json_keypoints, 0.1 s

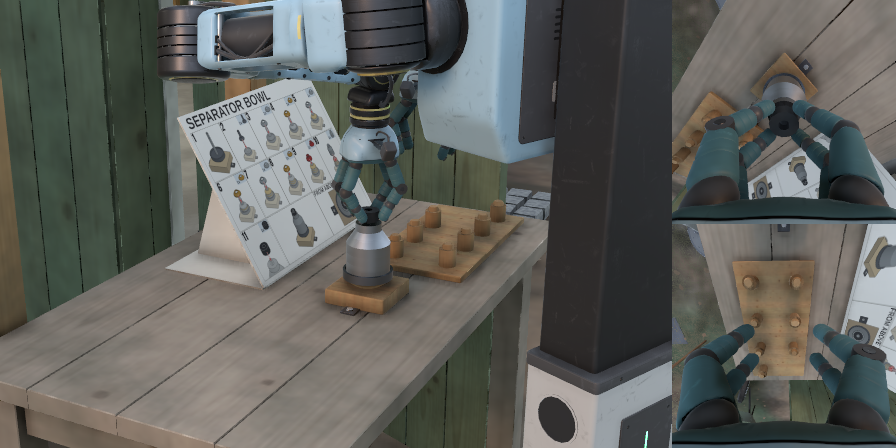R 431 -177 180, 0 0 -100, 91 41 0, 60, tips 19 -38 131, 19 38 131, -19 38 131, -19 -38 131. L 341 22 134, 0 0 -100, 35 94 0, 18, tips 19 17 131, 19 -17 131, -19 -17 131, -19 16 131. Base. Camera -805 993 640, 74 -59 -33, -62 -78 0
{"right": {"points": [431.8, -177.0, 299.6, 394.8, -193.6, 179.7, 467.9, -160.6, 179.4], "thumb": [18.8, -38.3, 130.6], "index": [18.6, 38.1, 130.6], "middle": [-18.6, 38.0, 130.9], "ring": [-18.6, -37.6, 130.7]}, "left": {"points": [340.6, 22.3, 254.3, 347.3, 39.8, 134.3, 334.1, 4.6, 134.3], "thumb": [18.6, 16.6, 131.1], "index": [18.6, -17.2, 131.2], "middle": [-18.6, -16.6, 131.3], "ring": [-18.6, 16.5, 131.3]}, "base": [0.0, 0.0, 0.000]}

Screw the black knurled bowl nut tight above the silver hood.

{"right": {"points": [431.8, -176.7, 299.6, 394.5, -193.8, 179.8, 468.2, -160.4, 179.4], "thumb": [18.8, -38.7, 130.5], "index": [18.6, 38.5, 130.6], "middle": [-18.6, 38.0, 131.0], "ring": [-18.6, -38.4, 130.7]}, "left": {"points": [340.4, 21.9, 254.0, 345.6, 35.3, 134.1, 335.4, 8.4, 134.0], "thumb": [18.6, 12.2, 130.6], "index": [18.6, -11.7, 130.2], "middle": [-18.6, -11.1, 130.3], "ring": [-18.6, 11.1, 130.3]}}
